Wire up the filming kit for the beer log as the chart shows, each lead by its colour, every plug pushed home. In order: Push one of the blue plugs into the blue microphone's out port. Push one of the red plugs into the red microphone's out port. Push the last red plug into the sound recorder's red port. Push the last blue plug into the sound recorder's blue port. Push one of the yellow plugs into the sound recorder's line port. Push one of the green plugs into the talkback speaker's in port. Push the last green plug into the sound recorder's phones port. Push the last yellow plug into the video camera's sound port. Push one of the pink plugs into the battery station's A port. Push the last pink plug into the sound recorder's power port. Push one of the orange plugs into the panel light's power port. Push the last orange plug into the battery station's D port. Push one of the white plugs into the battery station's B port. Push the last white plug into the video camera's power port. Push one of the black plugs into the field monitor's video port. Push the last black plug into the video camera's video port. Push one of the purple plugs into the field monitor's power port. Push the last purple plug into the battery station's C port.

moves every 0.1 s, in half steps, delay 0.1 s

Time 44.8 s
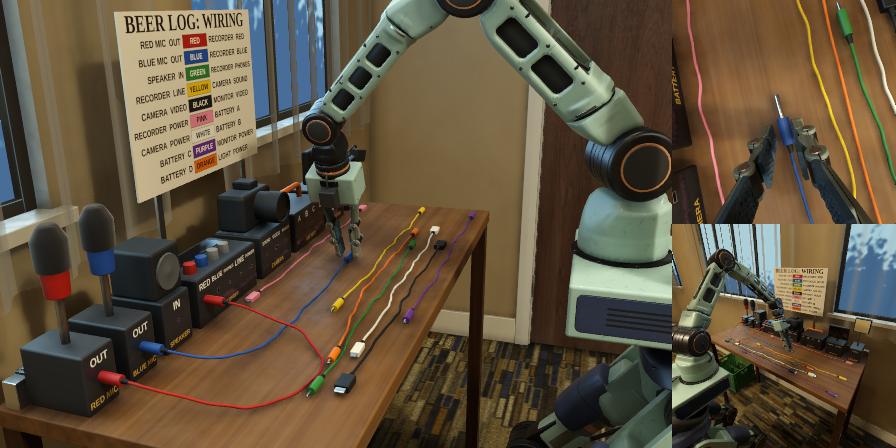C517 R503610567512594532594499466021e548488503

hold
hold
R500498500500500500479
hold
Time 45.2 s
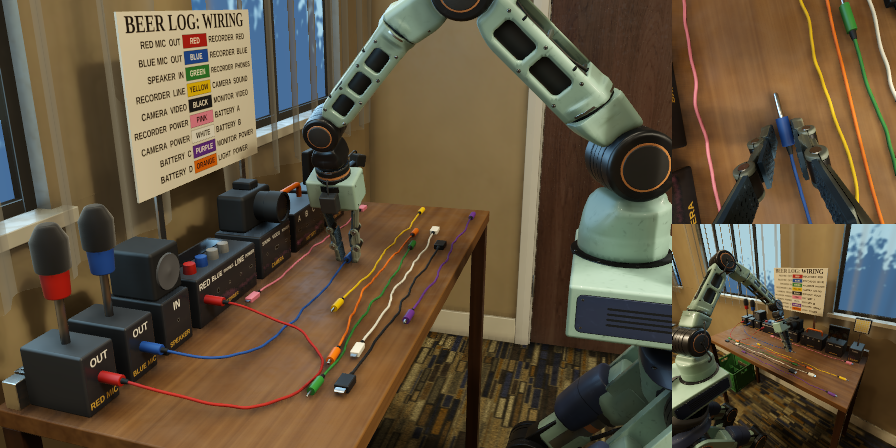C517 R503611567512594532594499466021e547489503

R500500500
hold
hold
hold
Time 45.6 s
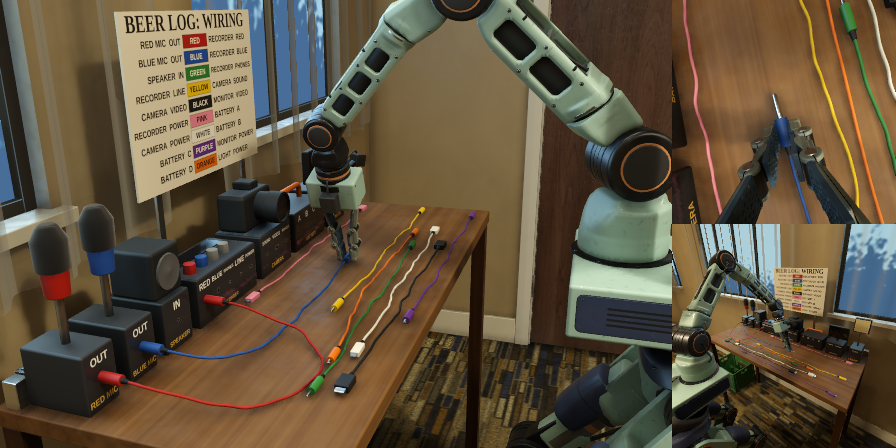C517 R503611567512594532594499466014e547489503

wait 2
R500490500500496500500
R497478499500488500500
R494462496500480500500
R489450492500472500500
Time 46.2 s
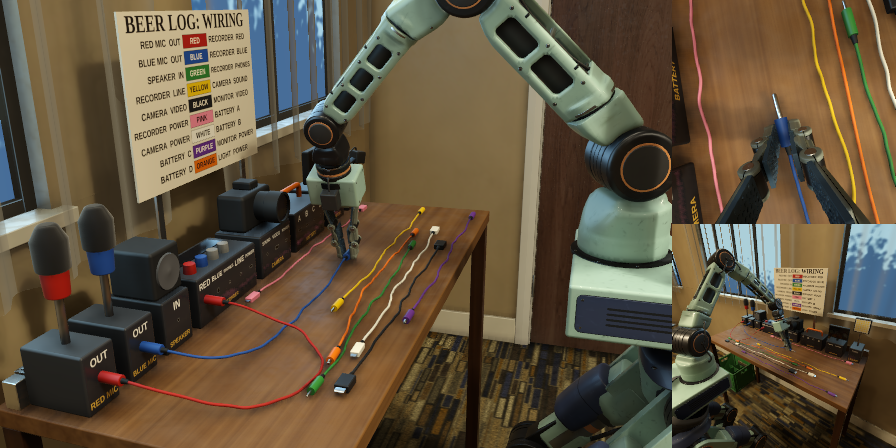C517 R503609567511594533595499470013e549488503

R484446481500460500500
R479450470500450500500
R473460457500444500500
R472474447499442498500
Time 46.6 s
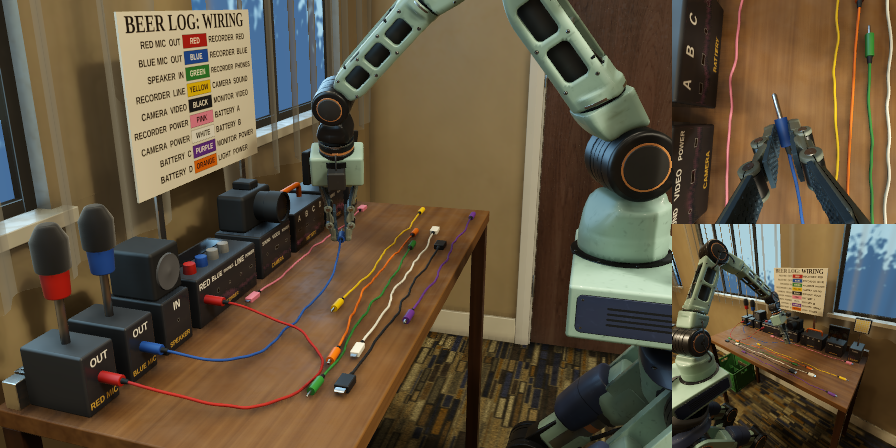C517 R500598563500594535600500500013e559480502

R469484435499440498500
R467490431497442499500
R467496425497446499500
R461500419498450501500
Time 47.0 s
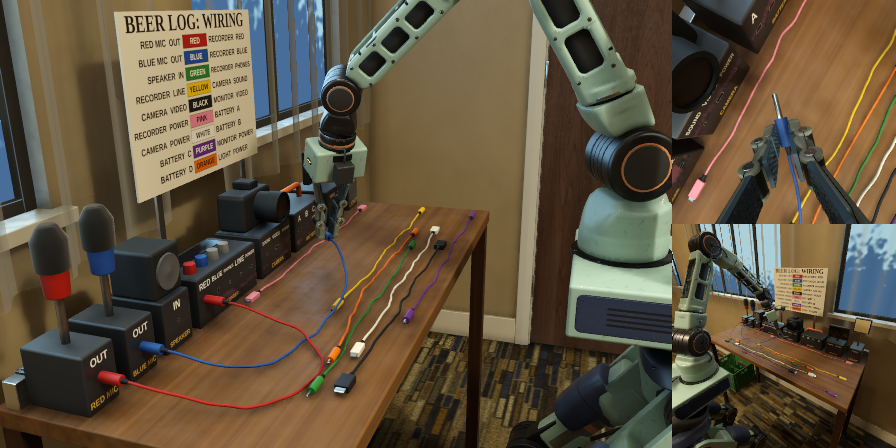C517 R493594549486594531590499544013e567475502

R455506406498454501500
R451508397498458501500
R448512392498460501500
R448514390500462500500
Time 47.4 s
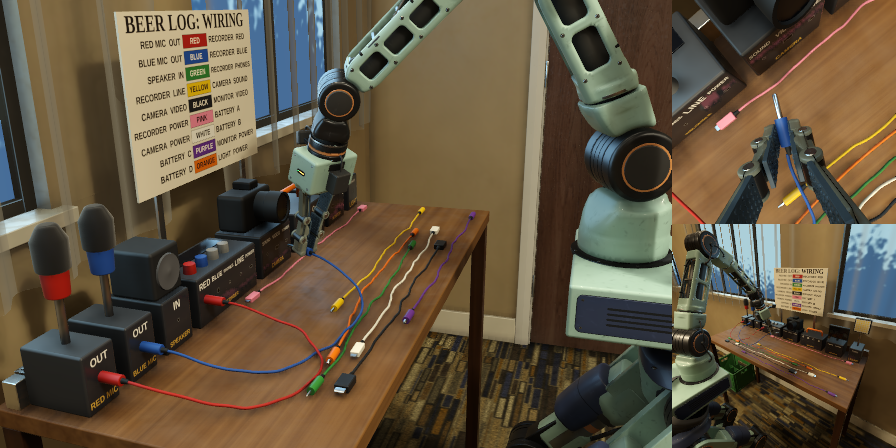C517 R484595529476594524569500573013e567475499

R444518401498466501500
R442520415498468501500
R448520438498474501500
R459516460498480501500
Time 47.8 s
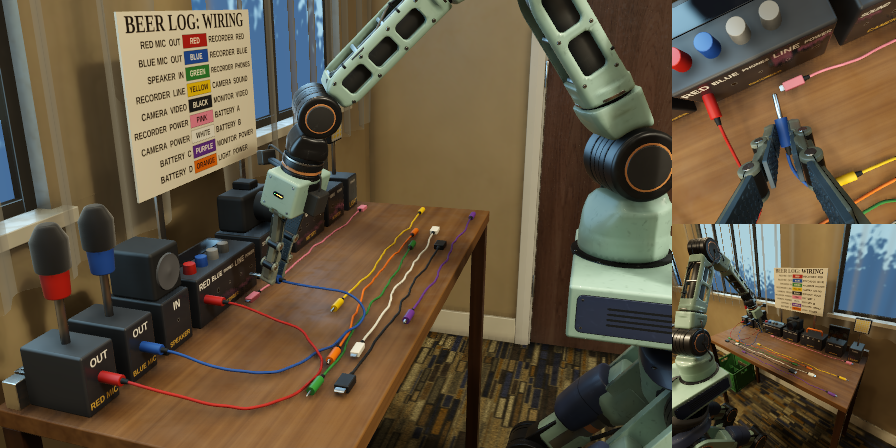C517 R471598507471594516547499588013e560479496

R471514481498486501500
R480510496498492501500
R489504501
hold
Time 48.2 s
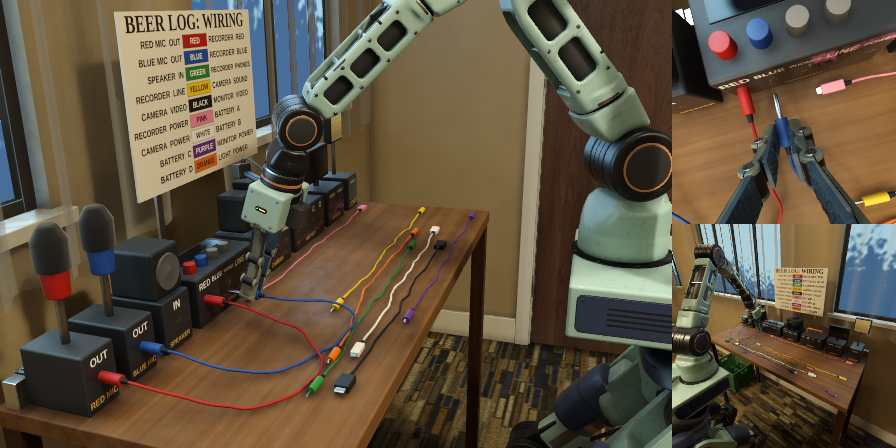C517 R464601502469594512537500593013e555483496

hold
hold
R499500503
R496500506
R495502509
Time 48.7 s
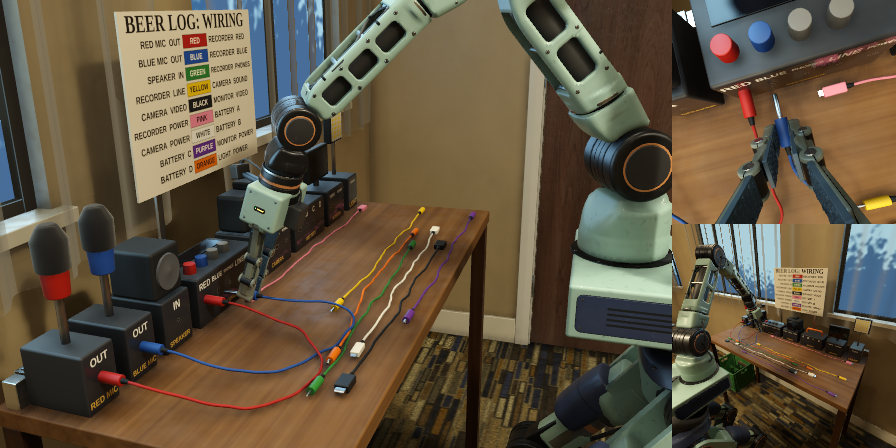C517 R464601502469594512537500593013e555483497

R493502508
R492500506
R489498505
R489500505
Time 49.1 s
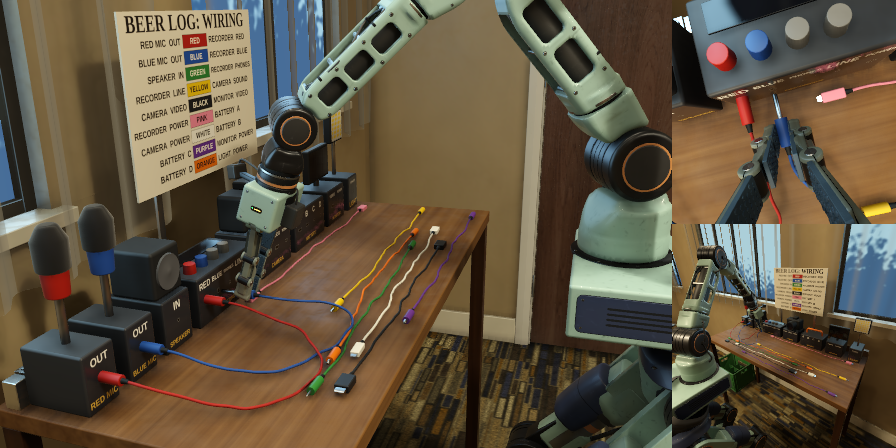C517 R462602504469594512537500593013e554484497

R491502504
R491500504501500502500
R489498505
R489500505
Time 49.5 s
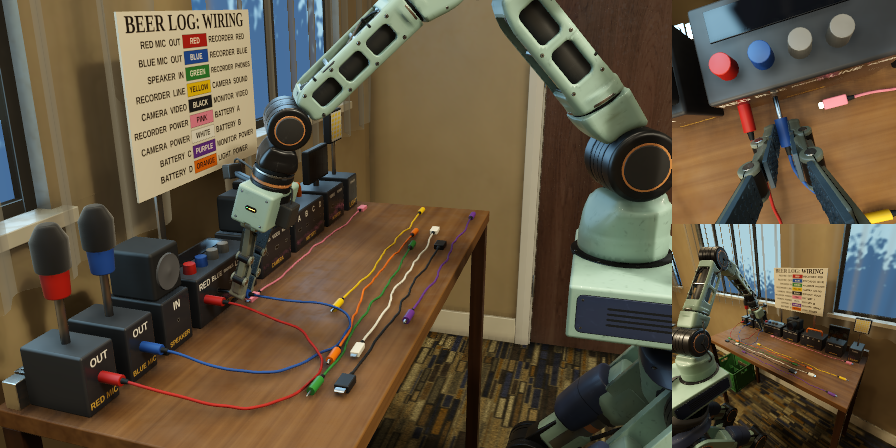C517 R460602505469594512536500593013e552485498

R488500503
R488500503
R485500505
R484500508
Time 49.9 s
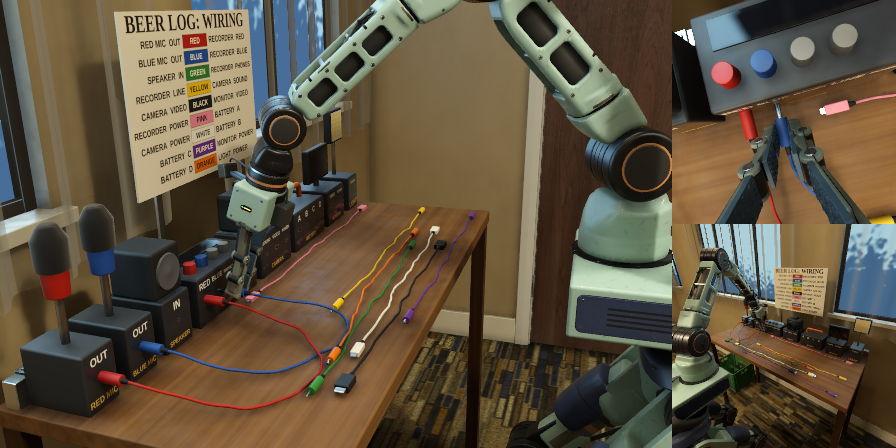C517 R458602505469594512537500593013e551486498

R486502507
R486500507
R481500507
R479498508
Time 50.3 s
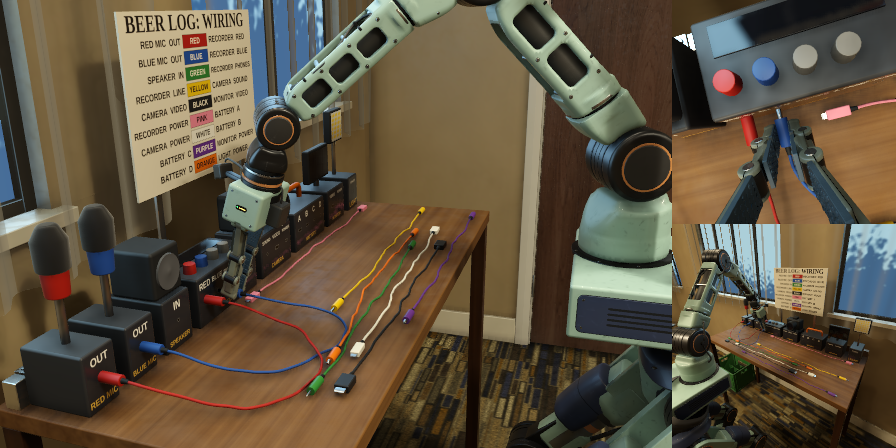C517 R457602506470595512536500593013e550487499

R476498509
R472500511
R476500509
R479500508
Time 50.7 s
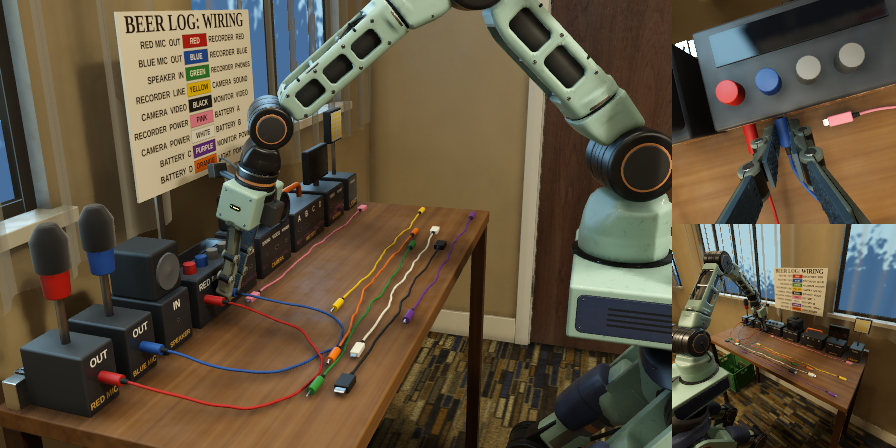C517 R454602507470595512537500593013e548488499

R476500509
R472500511
R468500513
R500502500501500502500
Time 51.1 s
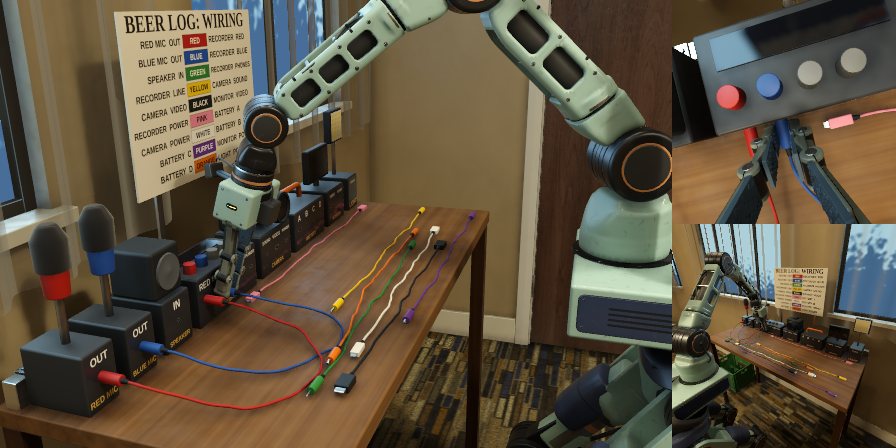C517 R454602507471595512537500593014e547489500

R502502499502500504500
hold
hold
hold
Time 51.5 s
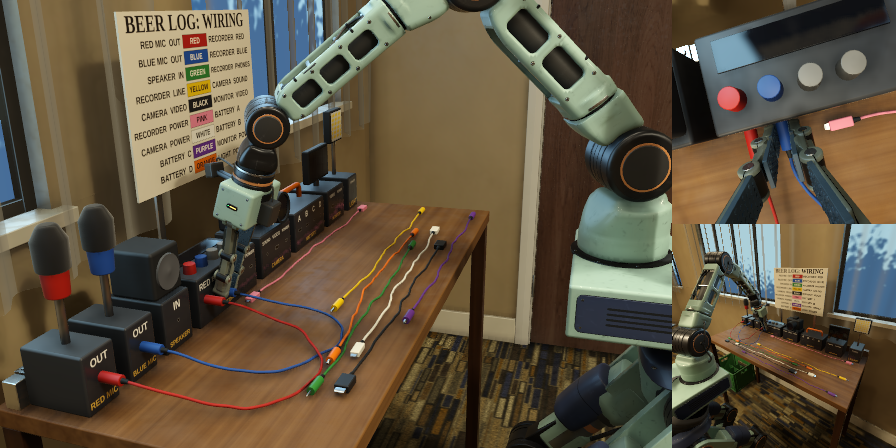C517 R453602507470595512536500593013e548489500

hold
R500502500501500502511
hold
R500500500
hold
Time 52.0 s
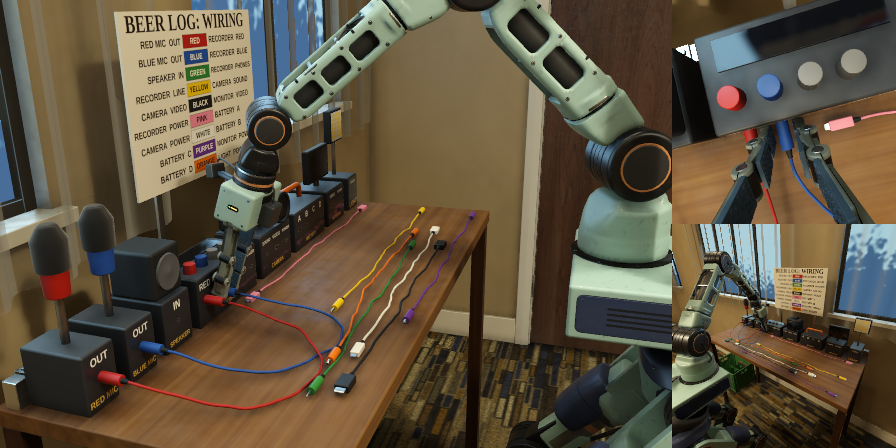C517 R453602507469594512536500593025e548488499

hold
hold
R508488498500496500500
R517476494501492502497
R531466494499482503500
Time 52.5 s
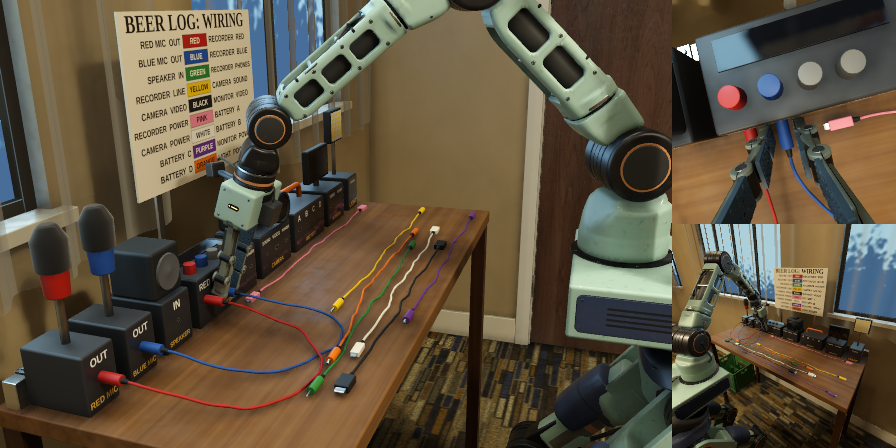C517 R454601507469594512535500594025e549488499

R541460494498472501500
R552462502500460500500
R558470506500448500500
R559480512499440498500
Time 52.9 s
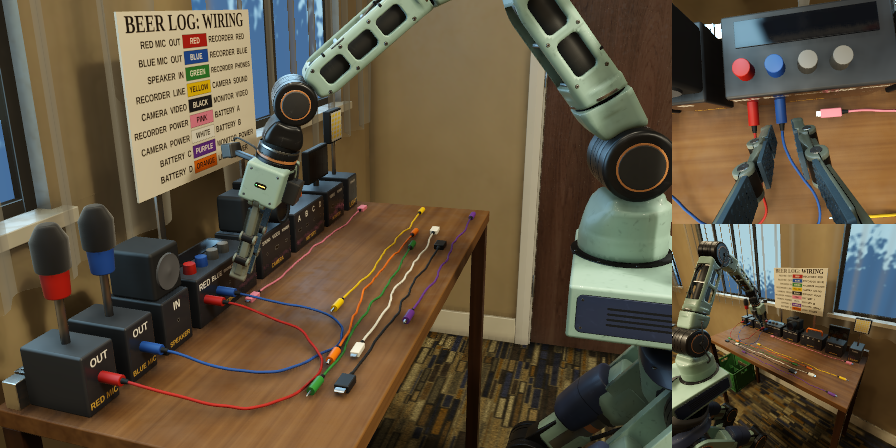C517 R463593506466594505515500599022e559480505

R558488515499438498500
R556494515497438499500
R559498516497438499500
R559504516497436499500
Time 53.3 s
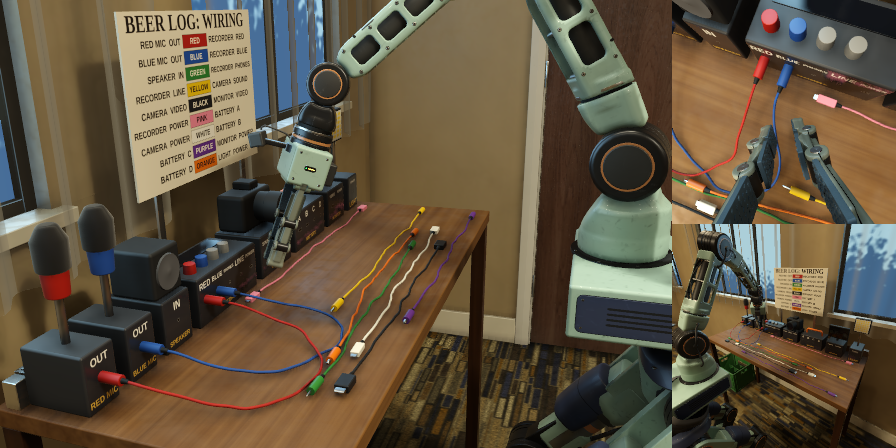C517 R476590509467594490469500595022e571475518

R561512517498436501500
R562518519500436500500
R564522518499436498500
R557522517499442498500
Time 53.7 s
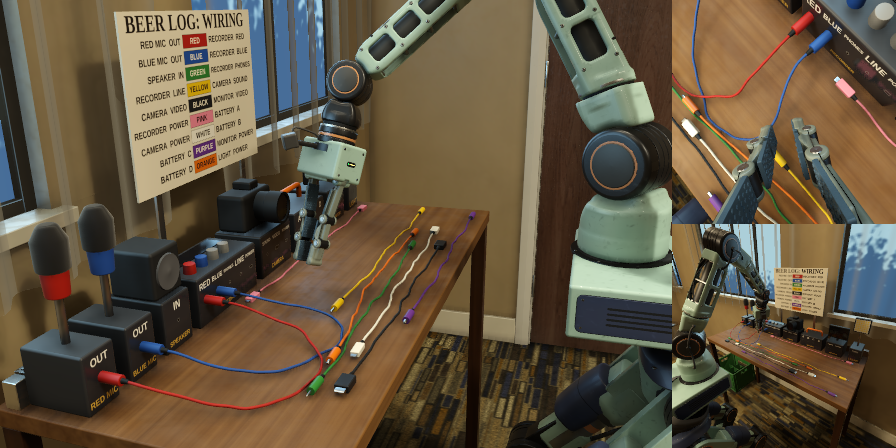C517 R490592513476594476428500570022e577476530

R547518515498452501500
R533512509500466500500
R520508506500478500500
R510504502
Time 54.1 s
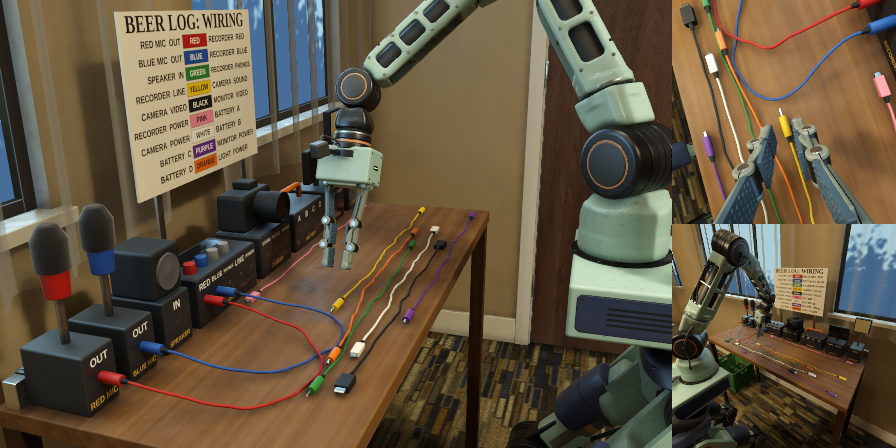C517 R500596516486594468408500539022e580479538

R504502500499498498500
R500500500
hold
R498502501
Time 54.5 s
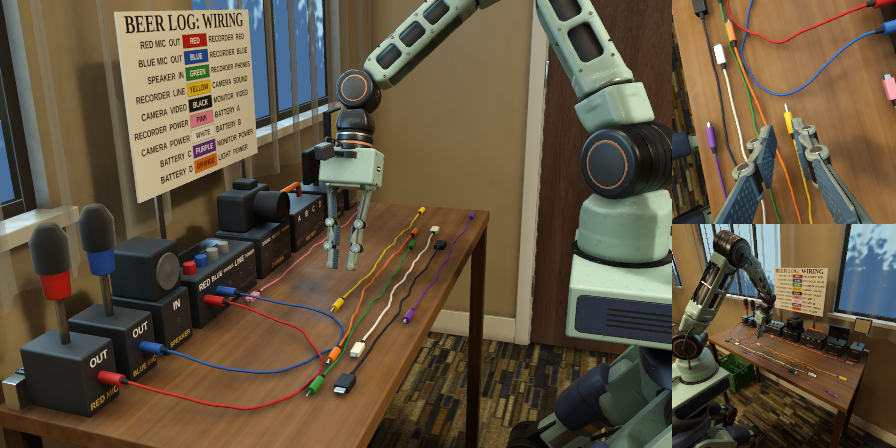C517 R501596516488594467406501535022e580479540

R496514495
R492530493
R490548489502500499500
R490560489
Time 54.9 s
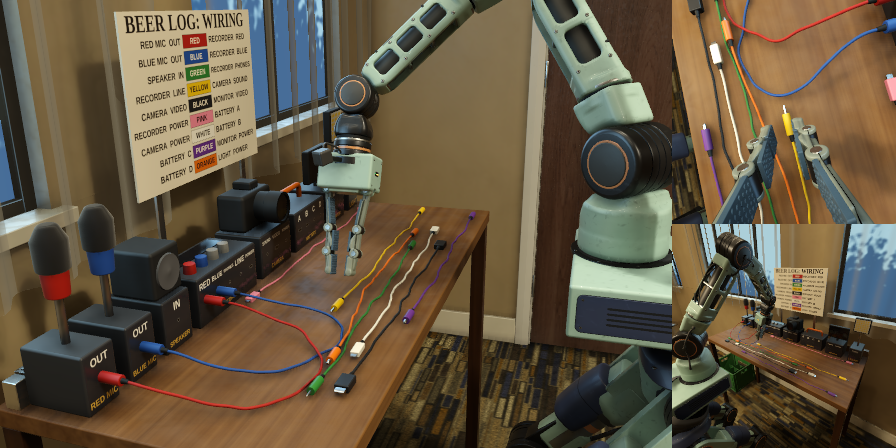C517 R501600515488594467406501535022e578481541

R494554492
R496538497
R500518500
R500506500
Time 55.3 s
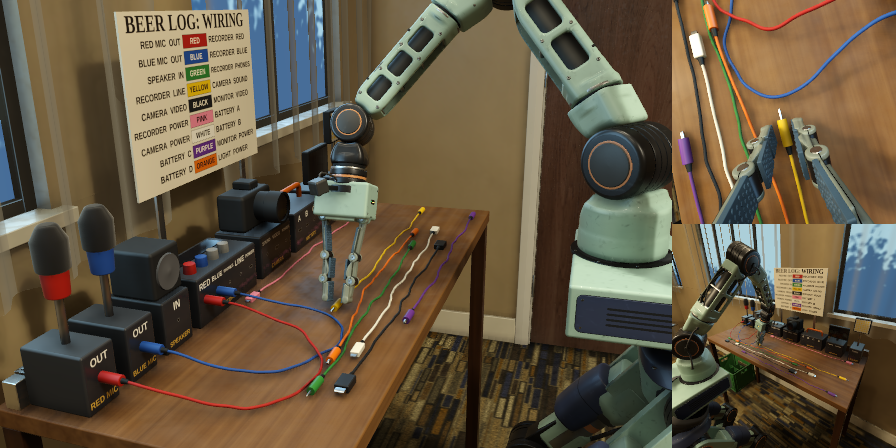C517 R499611514489594467406501535022e571486544

hold
hold
R500500500500500500478
hold
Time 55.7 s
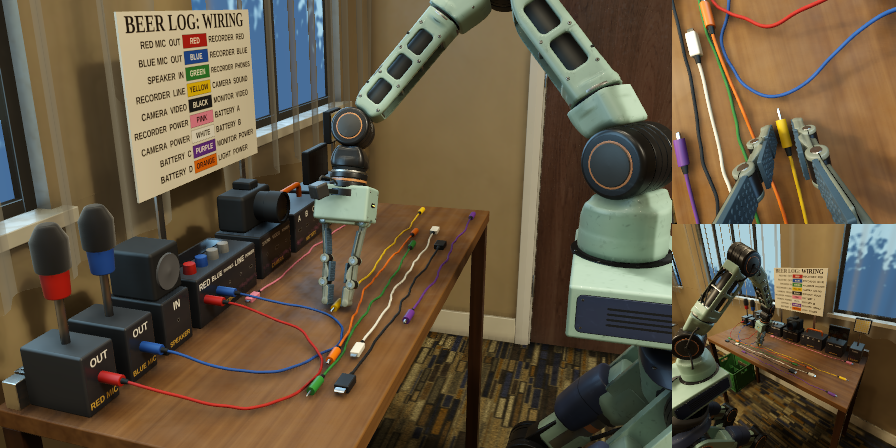C517 R499611514489594468406501535021e570487544

hold
hold
hold
hold
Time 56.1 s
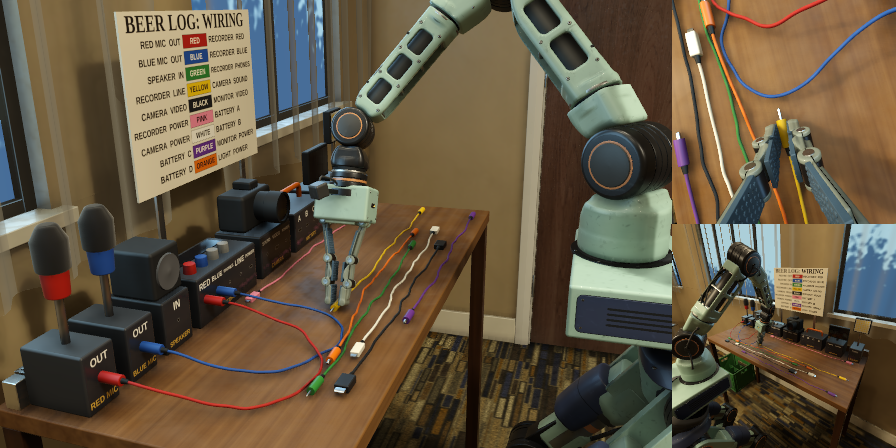C517 R499612514489594468406501535011e570487544

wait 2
R507494519
R513488536
R510480526500502500500
R504474509
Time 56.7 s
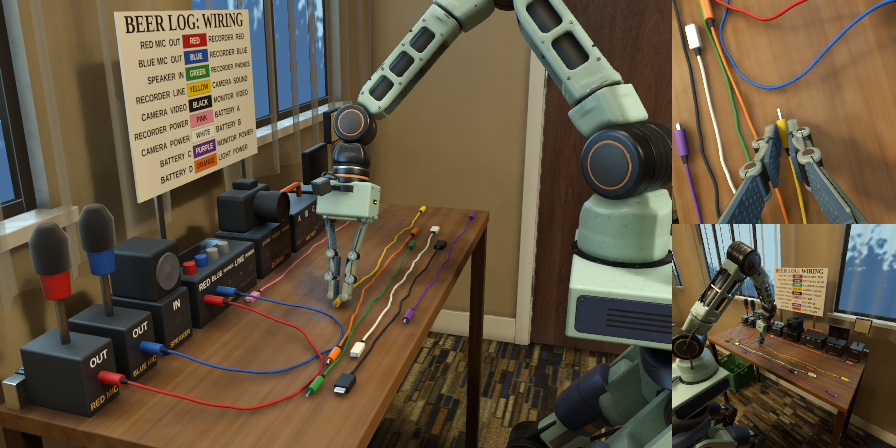C517 R500610518488594468406501535011e573486545

R500460500500506500500
R496448500500510500500
R491440500500518500500
R485442501500528500500
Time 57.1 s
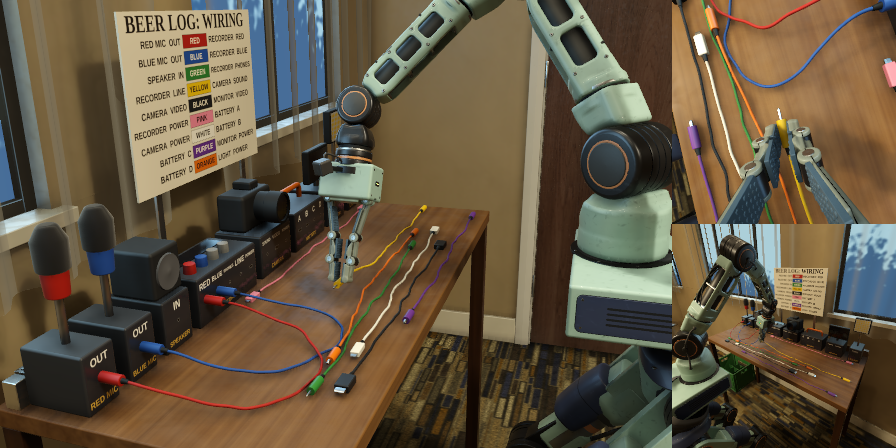C517 R501602519487594468408500540011e578481541

R478458500499538498500
R471476499499544498500
R462494500500552500500
R461504501501558502500
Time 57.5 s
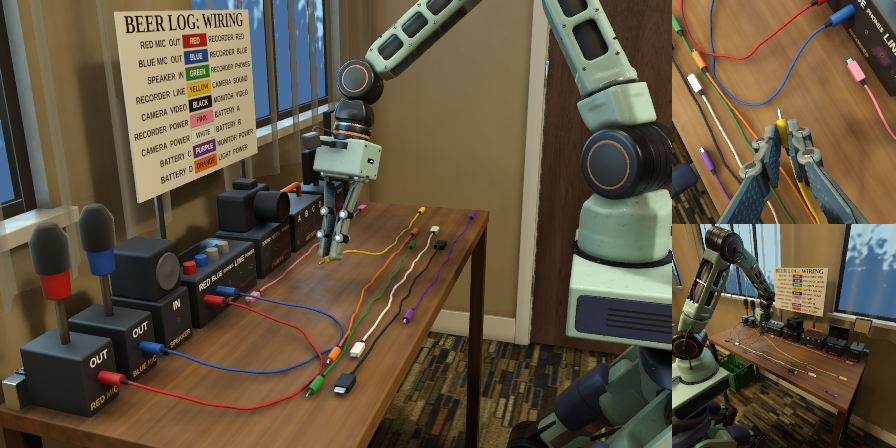C517 R496592519480594473422501563011e581476533

R461510501500560500500
R461510501500560500500
R460510499502560499500
R462510498502560499500
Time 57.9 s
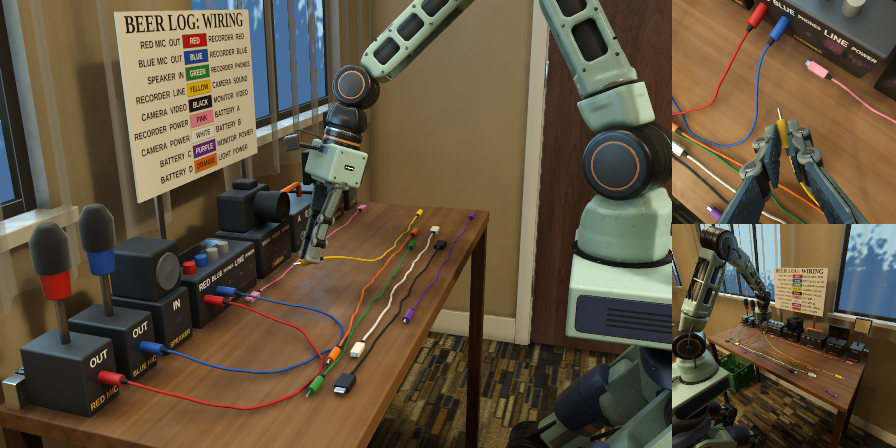C517 R487594519470594485457501590011e577475525

R460512499502560499500
R461512501503558501500
R460514504503554501500
R456516505503550501500
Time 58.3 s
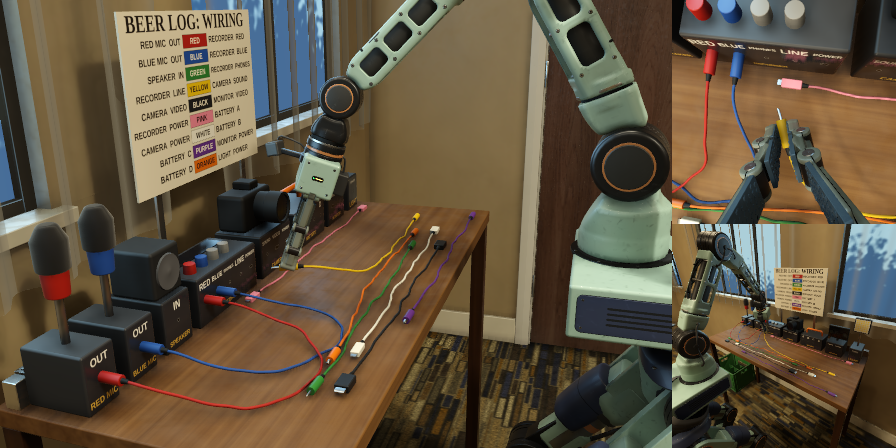C517 R478596519467594500501500600011e569475514

R460518508500540500500
R466514507500528500500
R475512508501518502500
R483510506501510502500
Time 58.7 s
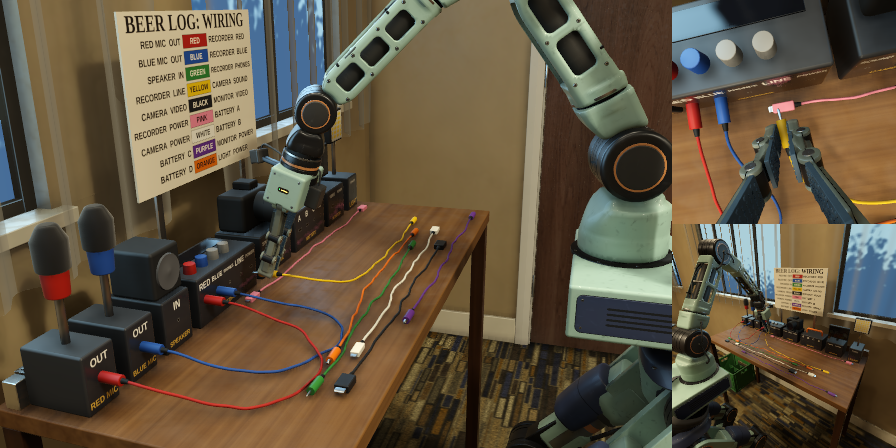C517 R469600520468594510531500595011e559480506

R491506504500504500500
hold
hold
hold
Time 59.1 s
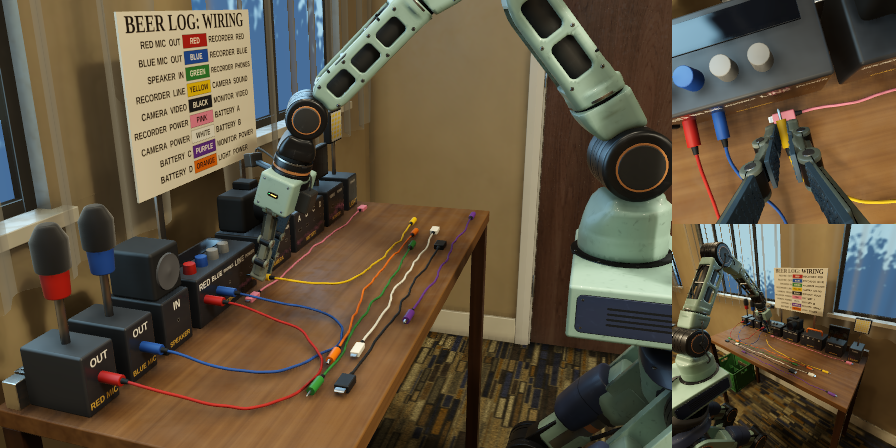C517 R467601521468594512536500593011e557482505

R498500501
R495500504
R493502508
R493502508
R492500506
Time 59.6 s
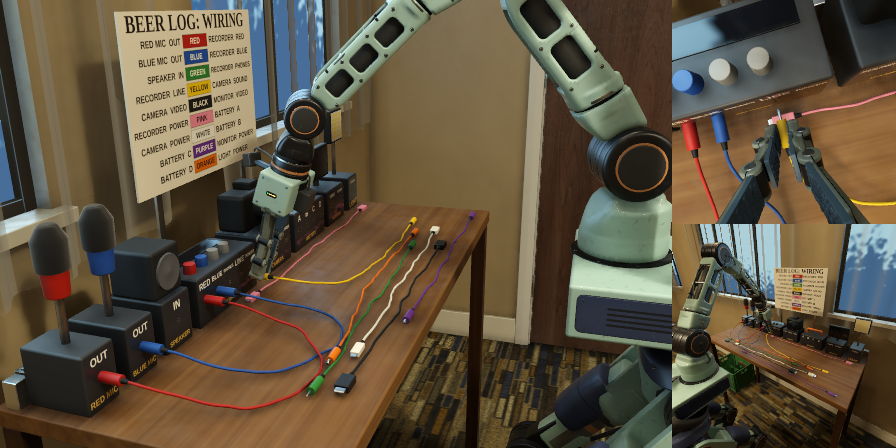C517 R466601522469594512536500593011e556482505

R491500504
R489500505
R489500505
R491500504
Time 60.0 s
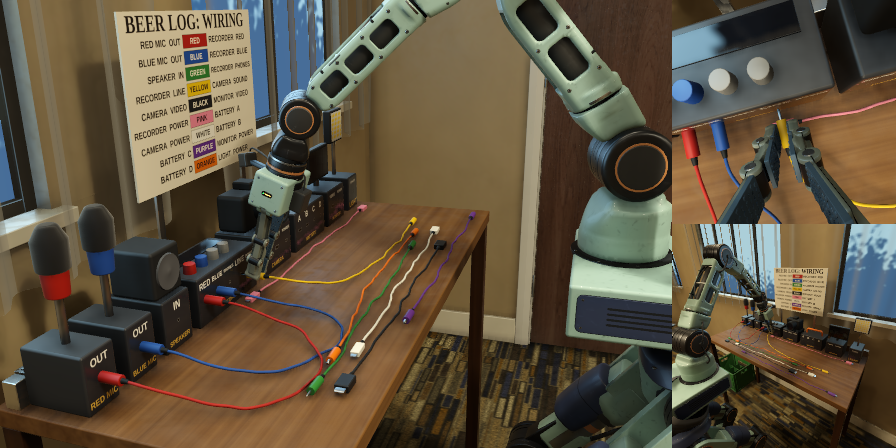C517 R464601523469594512536500593011e555483506

R488500503
R487500504
R485500505
R485500505
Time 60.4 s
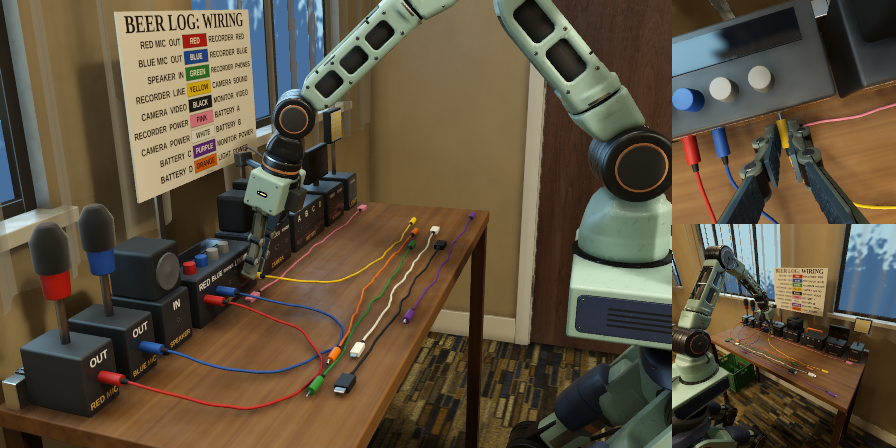C517 R462601524469594512536500593011e553484507

R481500507
R479500508
R476498509
R472496511
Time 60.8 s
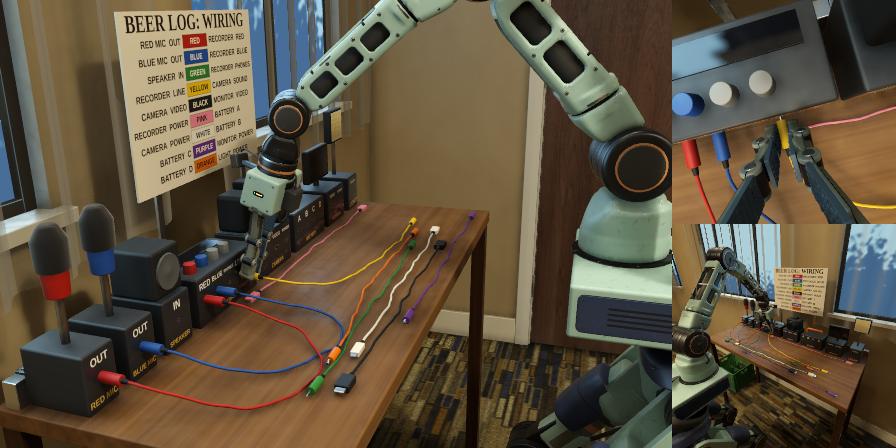C517 R461602524471595511536500593011e552485507

R498502501500500500500
R498500501502500504500
hold
hold
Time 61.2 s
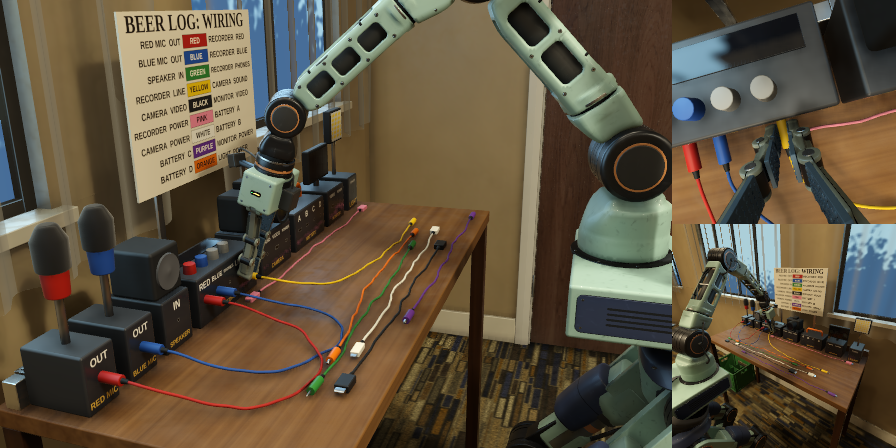C517 R461602525471595512535500594011e552486508

hold
hold
R498498501501500502511
R498498501500500504500
hold
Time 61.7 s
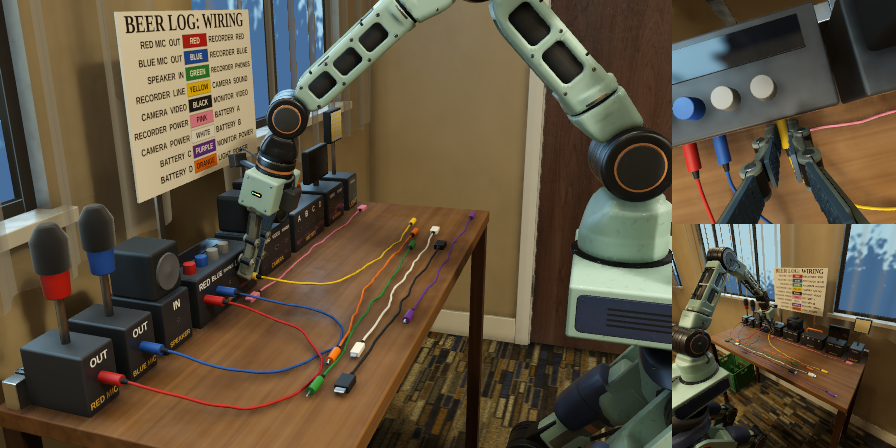C517 R460601525470595512535500594012e552485507

hold
hold
hold
R507488497500498500500
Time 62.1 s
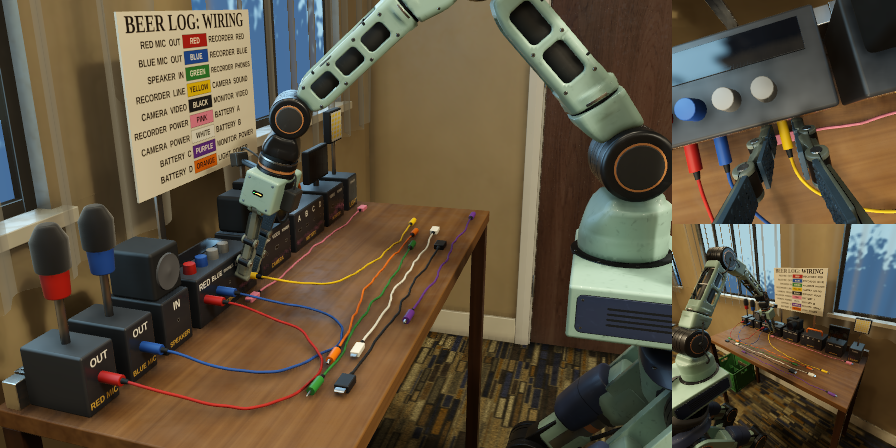C517 R460601525468594512535500594022e552485507

R515476490501492502500
R527464478501482502500
R536458463500472500500
R540462439500460500500
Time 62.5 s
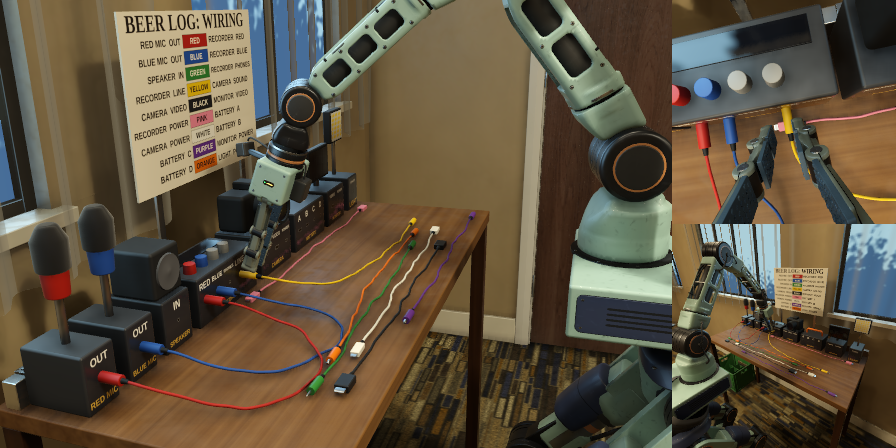C517 R465595521466594509526500597022e558481508

R542470420500448500500
R541480410500442500500
R539488404497438499500
R538494398499436498500
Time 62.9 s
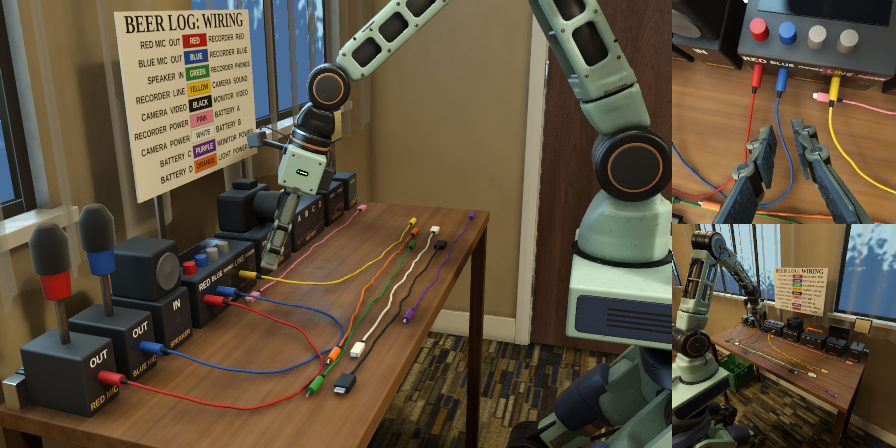C517 R474590503465594496486499599022e569475509

R537500396499436498500
R538506393497438499500
R539514395497438499500
R540518394498438501500
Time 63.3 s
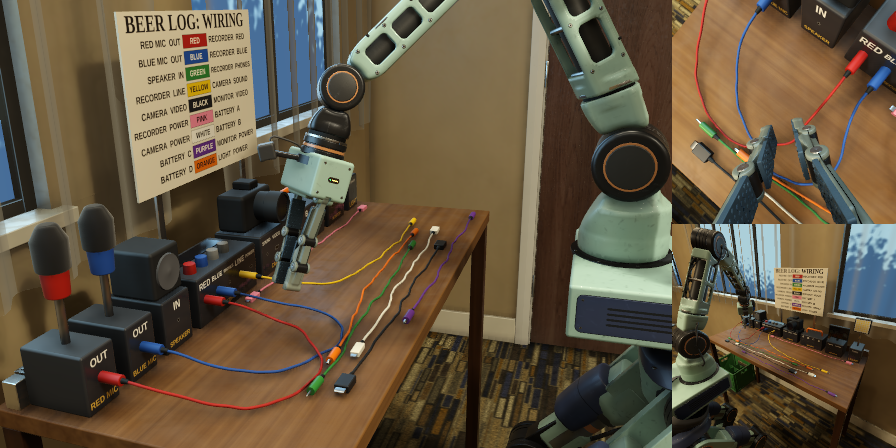C517 R483590481472594480442500581022e571474511

R541522392498438501500
R538522402499442498500
R531518421499454498500
R522512443498468501500
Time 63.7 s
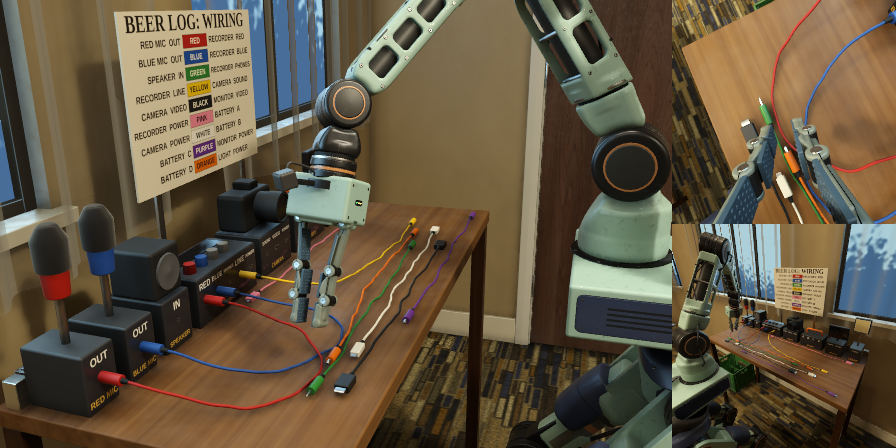C517 R491595459483594470412500548022e566477512

R514508464498480501500
R507504483499490498500
hold
hold
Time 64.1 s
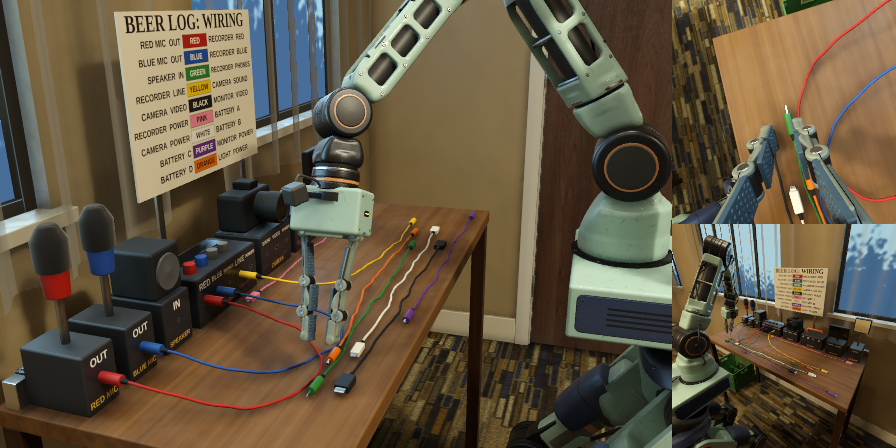C517 R494596452488594468406500535022e562479512

R498500501
R497502499498500501496
R496516497
R496530495500502500500
R494546492502504499500
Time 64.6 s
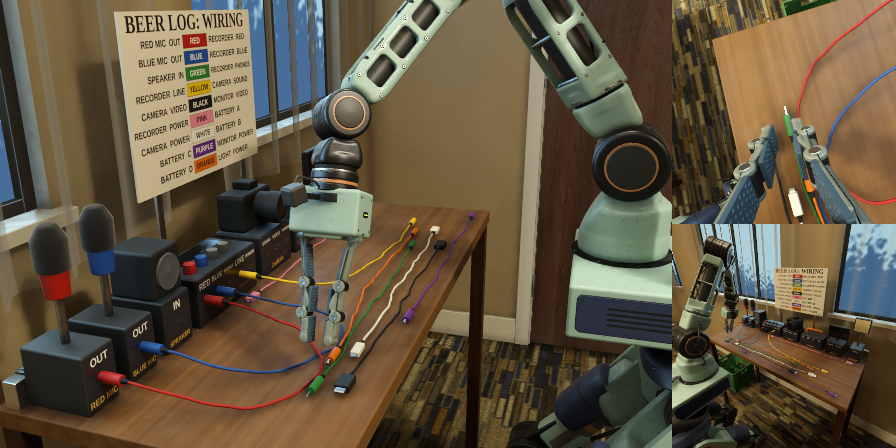C517 R493597452488594467406500535018e561480513

R492554493
R496552495
R497538499
R500518500
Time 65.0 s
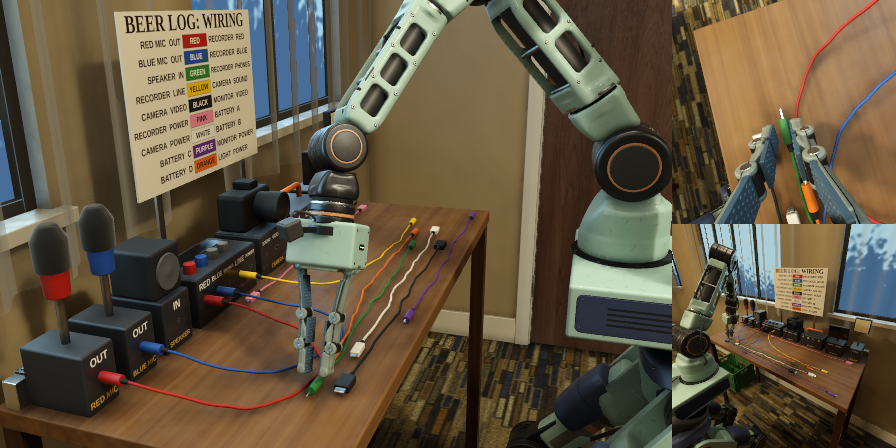C517 R492608450488594468407500537018e553485511

R500506500
R500500500
hold
R500500500500502500482
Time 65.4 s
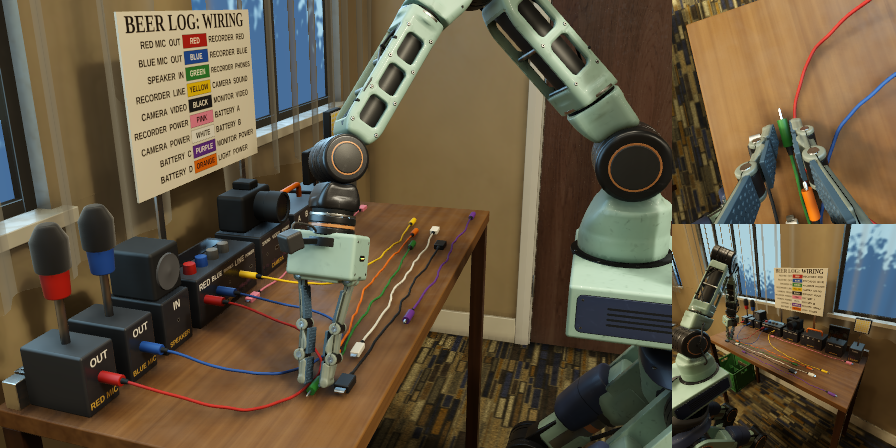C517 R492611450487594468407500537018e552486511

hold
hold
hold
hold
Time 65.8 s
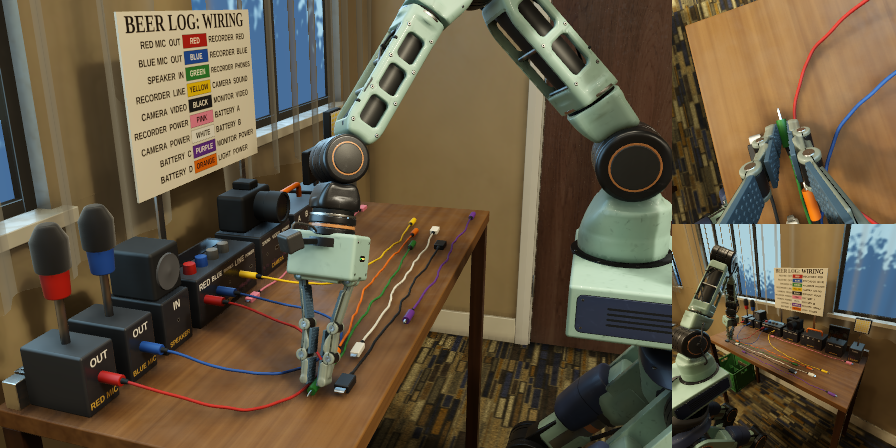C517 R492611450487594468407500538011e552486510

hold
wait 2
R495490503500504500500
R487480506500508500500
R474466510500518500500
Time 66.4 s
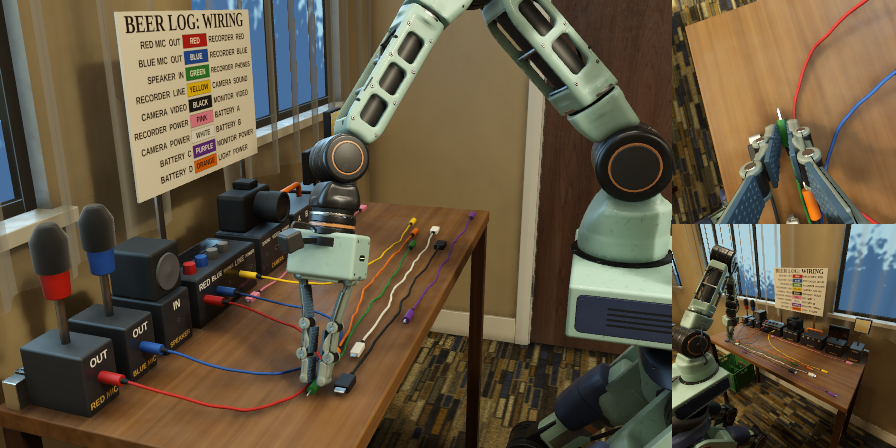C517 R492610450487594468408500539010e553485510

R465458515500526500500
R458454520500536500500
R452458525500546500500
R451468528500552500500
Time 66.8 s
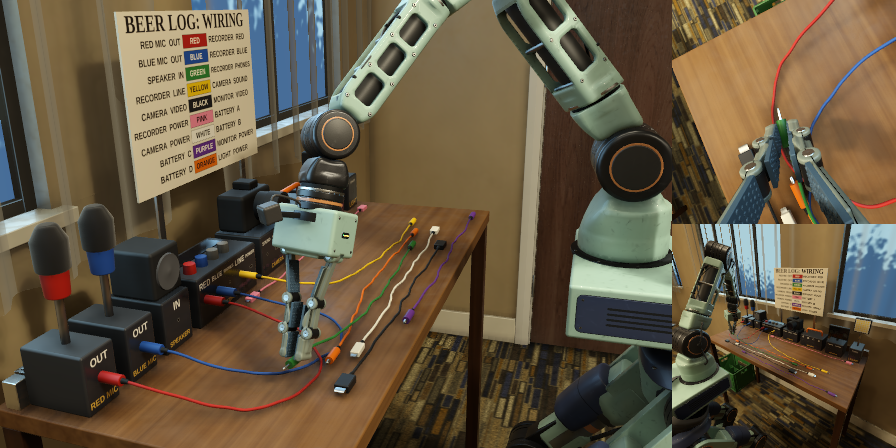C517 R484601454481594471417500556010e557482507

R453480531502556499500
R454492533503560501500
R454498533503560501500
R456500532501562502500
